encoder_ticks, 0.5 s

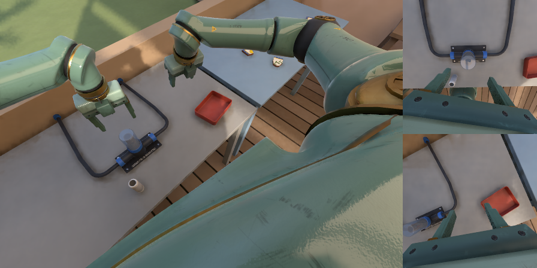R joints 68 50 -73 103 -151 95 26, 521 -264 1003, 33 -2 -94, -4 -100 1, 66. L joints 92 5 -105 72 -113 90 -145, 490 -9 998, -1 -1 -100, -9 -100 1, 85. Torso joints 416. Base. Camera 95 -39 1436, 40 -29 -87, -59 -81 0
2818,2618,1219,3219,329,3125,2341,66,3093,2100,858,2864,763,3069,399,85,416,0,0,2048

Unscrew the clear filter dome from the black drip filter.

2836,2635,1227,3258,322,3145,2349,66,3142,2107,832,2908,795,3049,436,85,365,0,0,2048
